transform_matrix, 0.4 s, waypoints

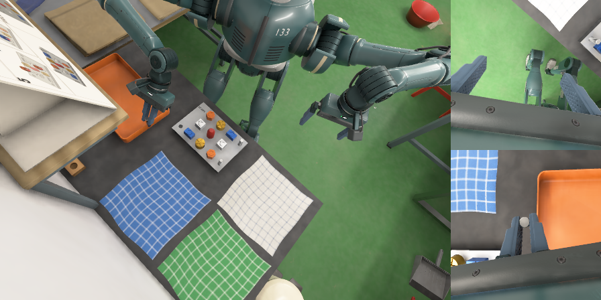R 470 -243 94, 49 -12 -86, -24 -97 0, 13. L 356 270 237, 0 0 -100, 0 -100 0, 110. Base. Camera 769 12 800, -39 2 -92, -33 93 16
right matrix: 0.837 -0.235 0.494 0.470 -0.204 -0.972 -0.118 -0.243 0.508 -0.002 -0.861 0.094; gripper: 0.013
left matrix: 1.000 0.000 0.000 0.356 0.000 -1.000 0.000 0.270 0.000 0.000 -1.000 0.237; gripper: 0.110
base: 0.000 0.000 0.000

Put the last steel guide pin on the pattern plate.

right matrix: 0.850 -0.164 0.501 0.428 -0.144 -0.986 -0.080 -0.166 0.508 -0.004 -0.862 0.093; gripper: 0.000
